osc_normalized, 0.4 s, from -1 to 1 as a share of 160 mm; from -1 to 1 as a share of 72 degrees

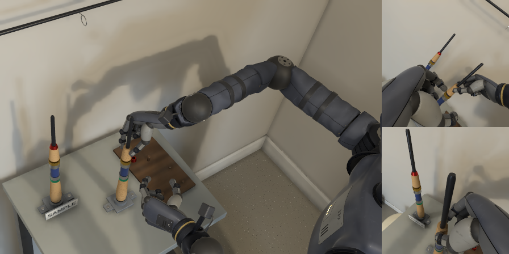R 657 31 264, 14 48 -87, 96 -27 1, 9, tips 15 29 124, 15 61 126, 7 45 63, -10 43 56, -22 42 50. L 530 114 309, 37 -89 -25, -92 -38 0, 27, tips 15 -17 124, 15 -76 125, 6 -44 74, -10 -41 66, -22 -39 60. Camera 365 773 1303, 13 -65 -75, -90 -39 18

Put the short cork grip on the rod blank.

[0.000, -0.001, -0.007, 0.000, 0.000, 0.000, 0.79, -0.007, -0.104, 0.026, -0.016, 0.101, 0.029, 0.000, 0.000, 0.000, 0.000, 0.000, 0.000, 0.000, 0.000, 0.000, 0.000, 0.000, 0.000, 0.000, 0.000, 0.000, 0.43, 0.000, 0.000, 0.000, 0.000, 0.000, 0.000, 0.000, 0.000, 0.000, 0.000, 0.000, 0.000, 0.000, 0.000, 0.000]
